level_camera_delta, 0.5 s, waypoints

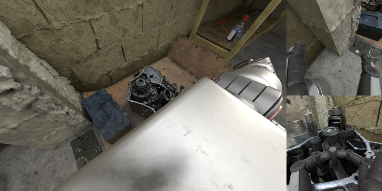R 152 653 420, -99 7 14, 14 0 99, 9, tips 0 -16 129, 23 104 128, 0 10 131, -23 102 130. L -717 419 -86, 7 60 80, 92 28 -29, 126, tips 0 76 145, 23 -74 147, 0 -74 147, -23 -74 147. Base. Camera 922, 0 85 52, 100 0 0

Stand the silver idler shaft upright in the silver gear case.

R501512500497500481491t500517488i500500500m500473477r500500500 L500500500 B500500500
